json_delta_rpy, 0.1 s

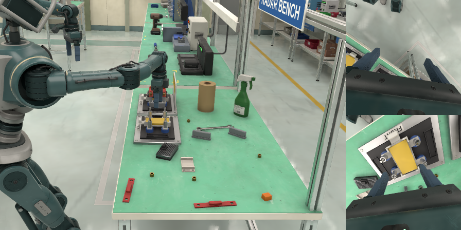R 596 -99 997, 0 0 -100, 67 74 1, 77. L 328 257 1162, 0 0 -100, 0 100 0, 110. Base. Camera -235 -1491 1619, 51 77 -39, 84 -54 3

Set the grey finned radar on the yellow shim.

{"right": {"position": {"x": -4.3, "y": -12.6, "z": -2.3}, "rotation": {"roll": 0.0, "pitch": -0.1, "yaw": -6.0}}}
